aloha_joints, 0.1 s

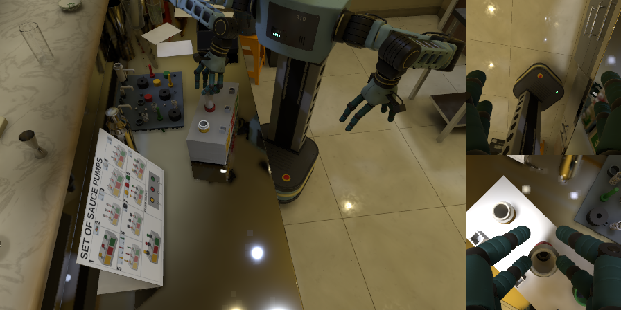R joints 114 45 -103 124 -101 88 12, 463 -158 237, 43 -17 -89, -39 -92 -1, 25, tips 19 -20 131, 19 20 131, -19 21 131, -19 -21 131. L joints 126 72 -100 99 -75 112 -15, 422 380 337, 0 0 -100, 73 -69 0, 112, tips 19 66 131, 19 -66 131, -19 -66 131, -19 66 131. Torso joints 688. Base. Camera 1162 379 1000, -52 -31 -80, -51 86 0
[2.192, 1.260, -1.737, 1.722, -1.308, 1.962, -0.260, 1.00, 0.019, 0.066, 0.131, 0.019, -0.066, 0.131, -0.019, -0.066, 0.131, -0.019, 0.066, 0.131, 1.988, 0.783, -1.800, 2.167, -1.763, 1.543, 0.204, 0.22, 0.019, -0.020, 0.131, 0.019, 0.020, 0.131, -0.019, 0.021, 0.131, -0.019, -0.021, 0.131, 0.688, 0.000, 0.000, 0.000]

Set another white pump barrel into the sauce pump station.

[2.192, 1.260, -1.737, 1.722, -1.308, 1.962, -0.260, 1.00, 0.019, 0.066, 0.131, 0.019, -0.066, 0.131, -0.019, -0.066, 0.131, -0.019, 0.066, 0.131, 1.979, 0.783, -1.807, 2.173, -1.776, 1.537, 0.213, 0.22, 0.019, -0.021, 0.131, 0.019, 0.020, 0.131, -0.019, 0.013, 0.129, -0.019, -0.013, 0.128, 0.688, 0.000, 0.000, 0.000]
